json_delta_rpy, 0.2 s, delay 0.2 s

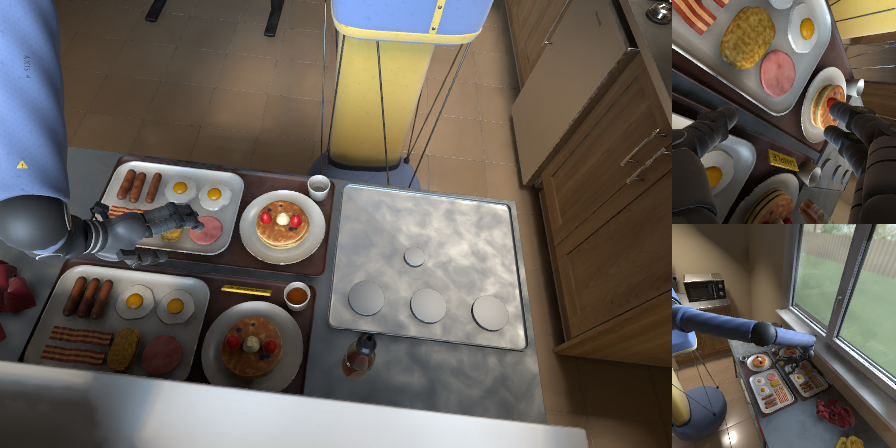R 681 -520 110, -42 50 -76, -39 66 65, 103, tips 0 -65 177, 15 61 179, -15 60 178. Base. Camera 1116 -227 938, -51 6 -86, -1 100 7

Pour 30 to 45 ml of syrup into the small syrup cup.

{"arm": {"position": {"x": 8.8, "y": 17.8, "z": 1.5}, "rotation": {"roll": 1.9, "pitch": 4.8, "yaw": -6.7}, "grip": 0.65}}
